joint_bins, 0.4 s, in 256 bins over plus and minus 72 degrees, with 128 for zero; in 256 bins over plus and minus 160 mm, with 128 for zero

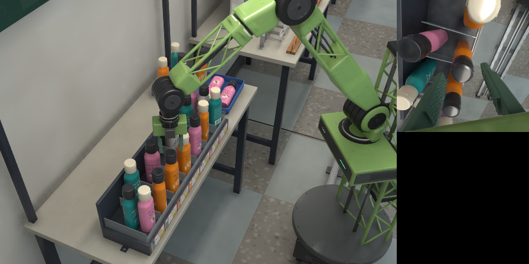R joints -10 34 95 0 51 104, 860 145 260, 0 0 -100, -100 7 0, 58. Torso joints 610. Base. Camera 960 1293 1374, -13 -73 -67, -99 17 0

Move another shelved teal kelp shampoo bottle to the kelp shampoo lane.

136 123 134 128 127 120 143 128 128 128 128
